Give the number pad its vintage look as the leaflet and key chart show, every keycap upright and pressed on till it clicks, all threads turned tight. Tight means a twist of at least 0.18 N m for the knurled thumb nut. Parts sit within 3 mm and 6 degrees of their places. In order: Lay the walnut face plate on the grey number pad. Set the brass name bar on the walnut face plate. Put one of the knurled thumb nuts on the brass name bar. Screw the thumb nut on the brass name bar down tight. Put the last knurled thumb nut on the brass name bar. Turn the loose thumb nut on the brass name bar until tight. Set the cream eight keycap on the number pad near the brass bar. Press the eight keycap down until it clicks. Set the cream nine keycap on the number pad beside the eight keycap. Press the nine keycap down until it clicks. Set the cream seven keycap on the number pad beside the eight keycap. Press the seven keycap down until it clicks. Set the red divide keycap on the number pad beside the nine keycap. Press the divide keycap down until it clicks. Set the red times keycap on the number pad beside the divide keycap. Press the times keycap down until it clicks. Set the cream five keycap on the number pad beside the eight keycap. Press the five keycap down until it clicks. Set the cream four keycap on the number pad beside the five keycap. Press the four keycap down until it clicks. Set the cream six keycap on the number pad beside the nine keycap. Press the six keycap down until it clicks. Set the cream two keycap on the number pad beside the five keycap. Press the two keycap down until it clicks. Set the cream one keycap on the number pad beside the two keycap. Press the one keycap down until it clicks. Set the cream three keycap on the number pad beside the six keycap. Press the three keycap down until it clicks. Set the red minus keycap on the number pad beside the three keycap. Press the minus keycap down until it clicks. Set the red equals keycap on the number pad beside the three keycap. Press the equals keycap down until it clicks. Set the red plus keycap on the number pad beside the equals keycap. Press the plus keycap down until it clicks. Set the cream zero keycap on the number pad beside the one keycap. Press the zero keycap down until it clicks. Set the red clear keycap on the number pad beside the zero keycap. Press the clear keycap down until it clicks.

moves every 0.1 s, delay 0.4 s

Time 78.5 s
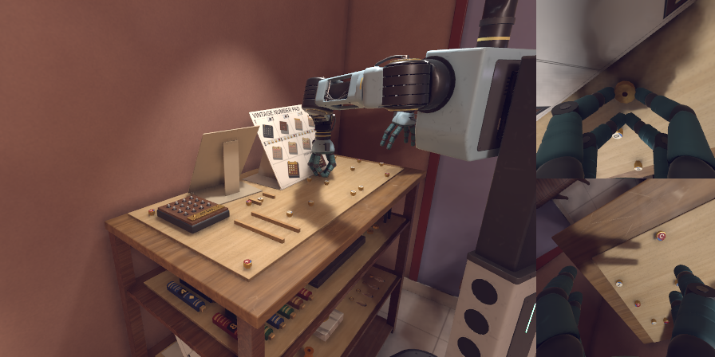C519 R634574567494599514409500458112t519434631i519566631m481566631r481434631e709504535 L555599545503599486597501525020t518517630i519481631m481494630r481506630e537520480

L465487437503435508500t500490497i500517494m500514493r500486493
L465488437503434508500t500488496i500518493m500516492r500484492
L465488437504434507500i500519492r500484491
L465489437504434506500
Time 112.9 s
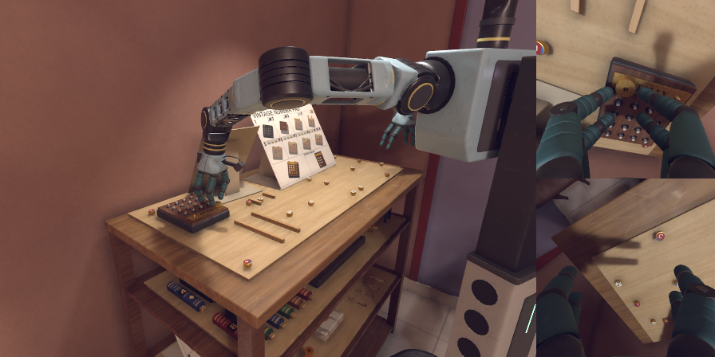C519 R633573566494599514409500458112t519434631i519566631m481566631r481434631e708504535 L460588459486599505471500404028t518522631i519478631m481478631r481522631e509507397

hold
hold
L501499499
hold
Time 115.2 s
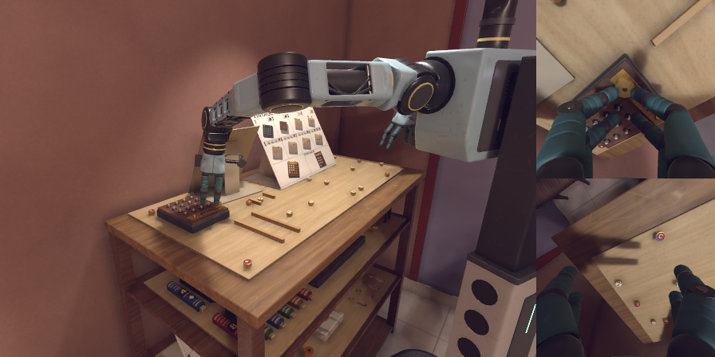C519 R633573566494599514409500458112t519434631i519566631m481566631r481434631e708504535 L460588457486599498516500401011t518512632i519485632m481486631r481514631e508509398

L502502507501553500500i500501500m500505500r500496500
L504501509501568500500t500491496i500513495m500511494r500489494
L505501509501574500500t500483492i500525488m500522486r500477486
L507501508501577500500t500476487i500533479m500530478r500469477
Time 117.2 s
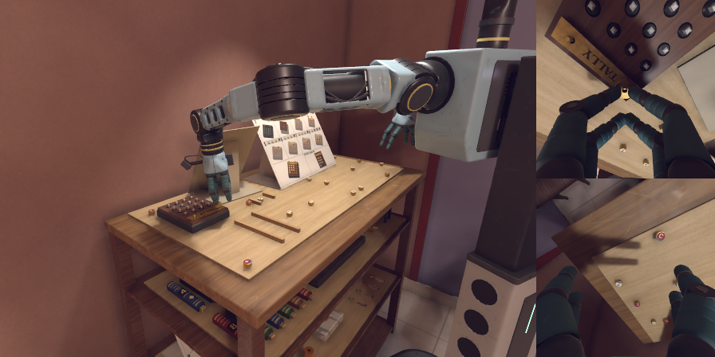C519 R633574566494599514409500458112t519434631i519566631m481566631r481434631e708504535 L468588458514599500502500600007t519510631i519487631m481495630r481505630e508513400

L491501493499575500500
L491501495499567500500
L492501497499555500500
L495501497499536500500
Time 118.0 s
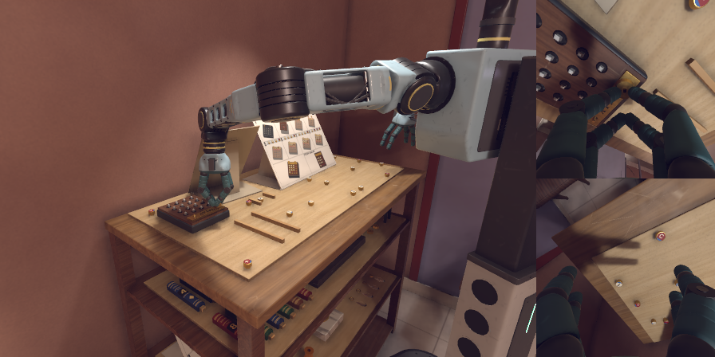C519 R634573566494599514409500458112t519434631i519566631m481566631r481434631e708504535 L464588454499599487600500491007t519510631i519487631m481495630r481505630e508514400

hold
hold
hold
L498501498499508500500
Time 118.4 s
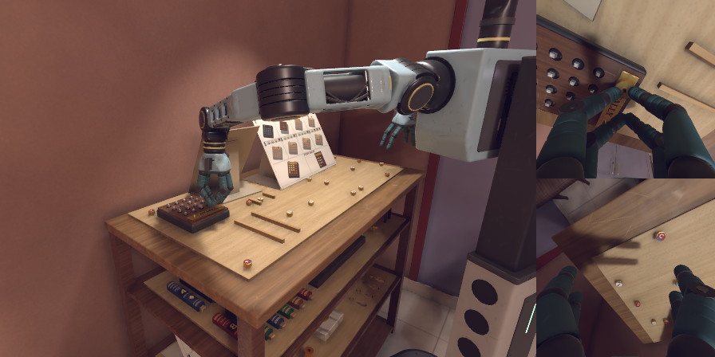C519 R634574566494599514409500458112t519434631i519566631m481566631r481434631e708504535 L464588454497599487597500475007t519510631i519487631m481495630r481505630e508513400

L497501498499517501500
L496501499500528501500
L495501500500535501500
L495501501500540500500
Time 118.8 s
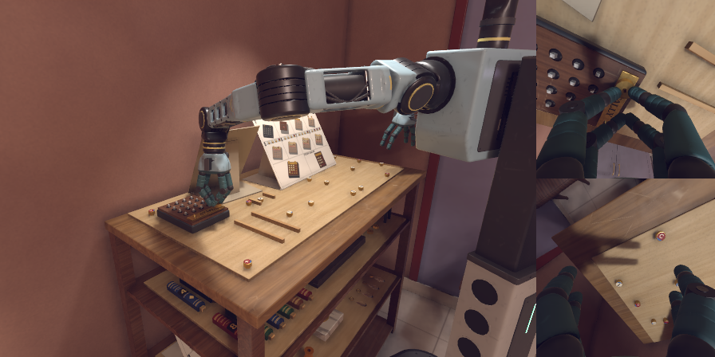C519 R634574566494599514409500458112t519434631i519566631m481566631r481434631e708504535 L464588454497599487597499474007t519510631i519487631m481495630r481505630e508513400

L495501502500541500500
L496501501500530500500
hold
L499501499500507501500
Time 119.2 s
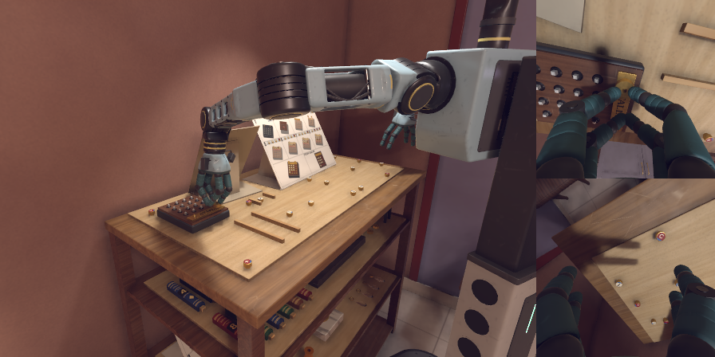C519 R634573566494599514409500458112t519434631i519566631m481566631r481434631e708504535 L462588454493599489585500447007t519510631i519487631m481495630r481505630e508512400

L499501499
hold
hold
Lt499480489i500530482m500525483r500475482
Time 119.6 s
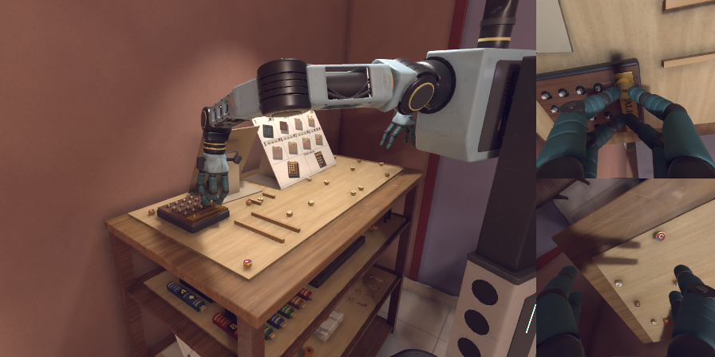C519 R634573566494599514409500458112t519434631i519566631m481566631r481434631e708504535 L461588455490599491564500423007t520510631i519487631m481495630r481505630e508511399

Lt499492495i500516492m500510493r500490493
Lt499506499i500498499m500490500r500510500
Lt499511500i500491500m500483501r500517501
Lt499512501i500489501
Lt499512501i500488501
Lt500504501i500494501
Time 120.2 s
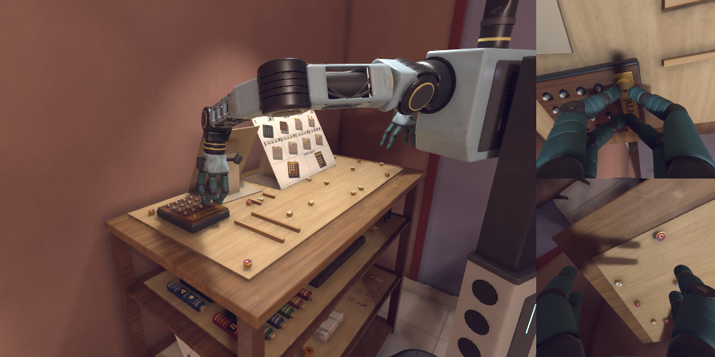C519 R634573566494599514409500458112t519434631i519566631m481566631r481434631e708504535 L461588455490599492563500423007t520511631i519487631m481494630r481505630e508511399

Lt500500501i500499500
L502498499500496500500t500498500
L503496498500488500500
L504496497500474500500
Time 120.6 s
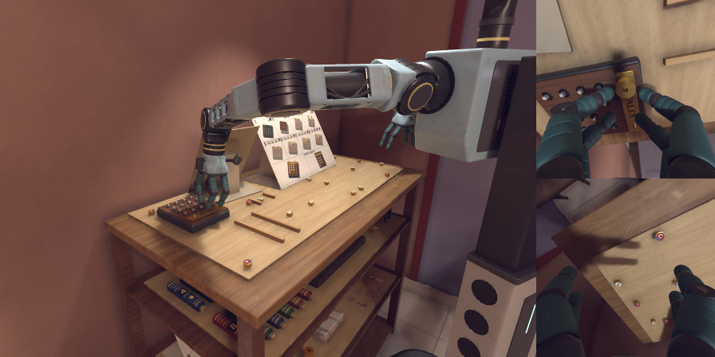C519 R633573566494599514409500458112t519434631i519566631m481566631r481434631e708504535 L461589455489599492563500422030t518524631i519478631m481479631r481521631e508511399

L506496496500458500500
L508498496500445500500
L510499496500438500500
L510499497499436500500
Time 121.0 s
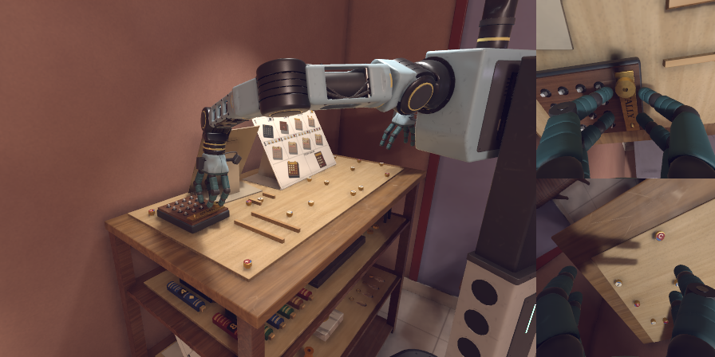C519 R633573566494599514409500458112t519434631i519566631m481566631r481434631e708504535 L461588455490599491569500427029t518522631i519477631m481478631r481522631e508511399

L510499499499436500500
L510500500499439500500
L509501501500445500500
L507501502500458500500
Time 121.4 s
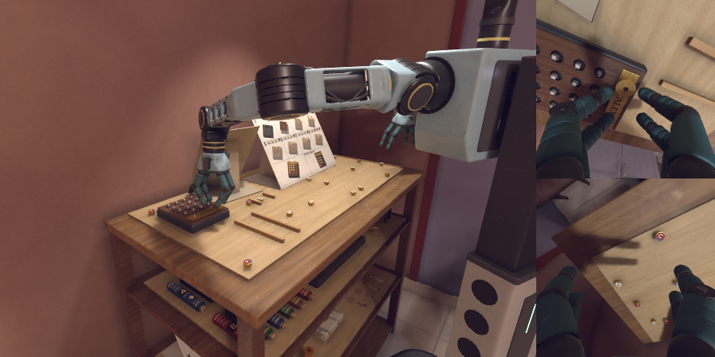C519 R633573566494599514409500458112t519434631i519566631m481566631r481434631e708504535 L463588453497599487598500479029t518522631i519477631m481478631r481522631e508513400

L505501501500475500500
hold
hold
hold
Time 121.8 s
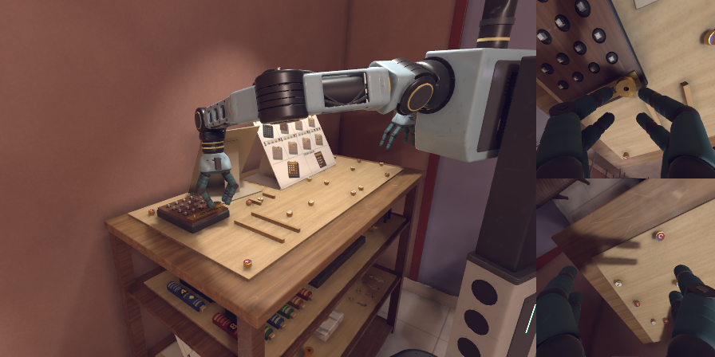C519 R633573566494599514409500458112t519434631i519566631m481566631r481434631e708504535 L466588454507599488590500544029t518522631i519477631m481478631r481522631e508515401

hold
L501498499t500495500i500505500m500504500r500495500
L501498499500502501500
Lt500495500m500504500
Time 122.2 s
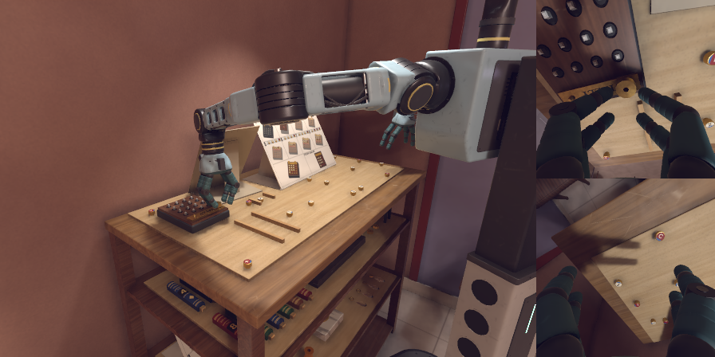C519 R633573566494599514409500458112t519434631i519566631m481566631r481434631e708504535 L467589454509599489582500557029t518522631i519477631m481478631r481522631e508515401

L501499499500503501500t500495500i500505500m500504500r500495500
L501499499500503500500t500495500i500505500m500504500r500495500
L501499499500503500500t500495500i500505500m500504500
L501499499500503500500t500495500i500505500m500504500r500495500
L501499499500504500500t500495500i500505500m500504500r500495500
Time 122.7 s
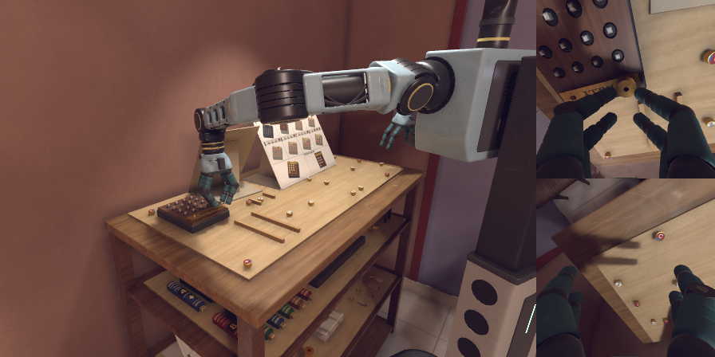C519 R633573566494599514409500458112t519434631i519566631m481566631r481434631e708504535 L467588454508599488583500556019t518517631i519482631m481482631r481518631e508515401

L499500499500513500500t500499500i500505500m500504500
L498501498500522500500i500500499m500504500r500495500
L498501498500520500500t500500499i500500499m500504500r500495500
L500501498500513500500m500504500r500495500
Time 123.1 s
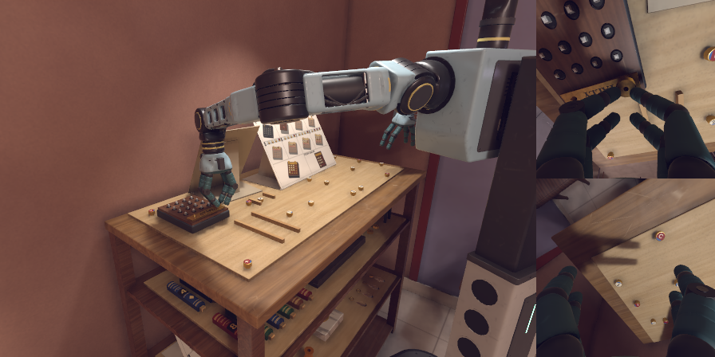C519 R633573566494599514409500458112t519434631i519566631m481566631r481434631e708504535 L467588454507599488585500553010t518512631i519487631m481485631r481513631e508515401

Lm500502500
Lt500491497i500512495m500511495r500489494
Lt500483492i500524487m500522487r500478486
Lt500477488i500533480m500530479r500471478
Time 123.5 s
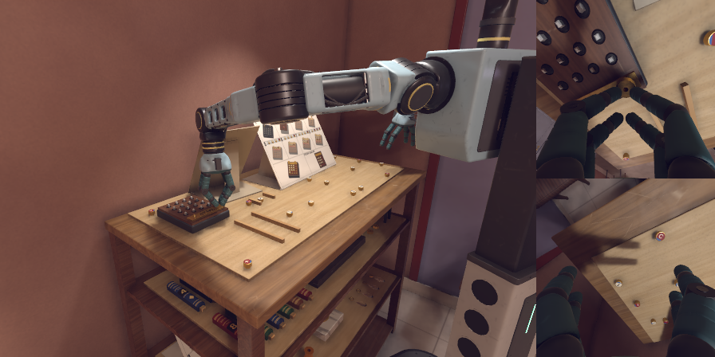C519 R633573566494599514409500458112t519434631i519566631m481566631r481434631e708504535 L466588454505599487593500536008t519512631i519488631m481490631r481507631e508515401

L500500498500504500500
L499500498500512500500r500473480
L498500498500517500500
L498500498500518500500i500533479
L498500499500521500500
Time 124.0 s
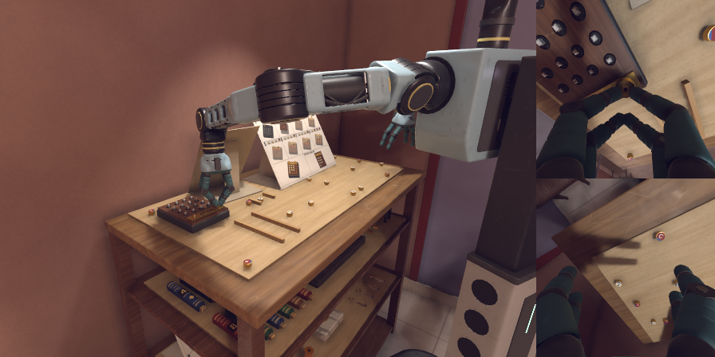C519 R633573566494599514409500458112t519434631i519566631m481566631r481434631e708504535 L466588454505599487594500533008t519512631i519487631m481493630r481503630e508515401

L497500499500529501500
L497500499500529501500
L498500499500521500500
hold
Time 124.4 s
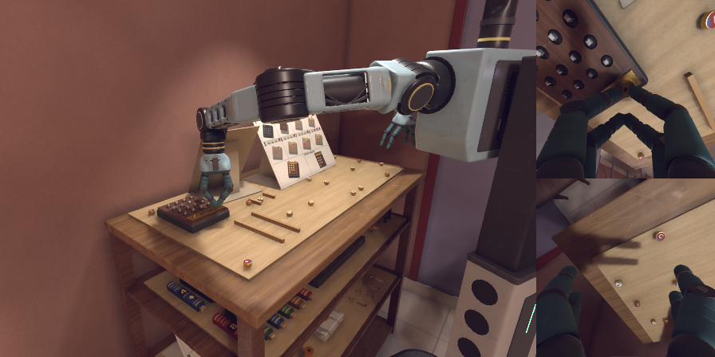C519 R634573566494599514409500458112t519434631i519566631m481566631r481434631e708504535 L465588453503599487598500519007t520511631i519488631m481493630r481503629e508514401

hold
hold
hold
Rt500506500i500494500m500494500r500506500 Li500533480m500528481
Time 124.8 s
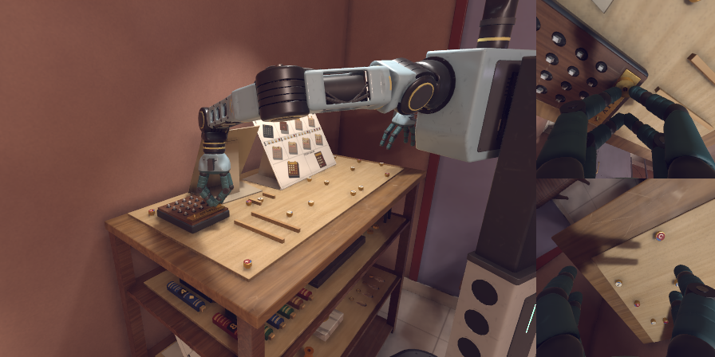C519 R634573566494599514409500458112t519434631i519566631m481566631r481434631e708504535 L464588453498599487600500491007t520511631i519488631m481493630r481503629e508513400

Rt500512500i500488500m500488500r500512500 Lt499485492i500524487m500519488r500483488
Rt500512500 Lt499500498i500505496m500500498r500503498
Rt500511500i500489500m500489500r500511500 Lt499511500i500491500m500485501r500518501
Rt500511500i500489500m500489500r500511500 Lt499512501i500488501m500484502r500519502
Rt500511500i500489500m500489500r500511500 Lt499513501i500486501
